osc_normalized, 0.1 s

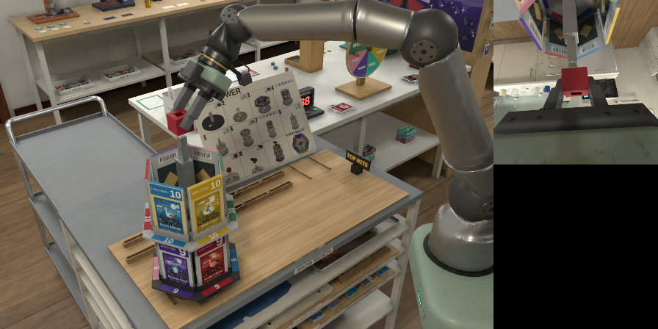R 662 51 1308, 47 48 -74, -71 70 0, 38. Base. Camera 389 890 1741, 14 -84 -53, -99 -15 -2

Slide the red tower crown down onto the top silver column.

[0.001, -0.002, -0.017, 0.001, 0.000, 0.007, 0.49, 0.000, 0.000, 0.000]
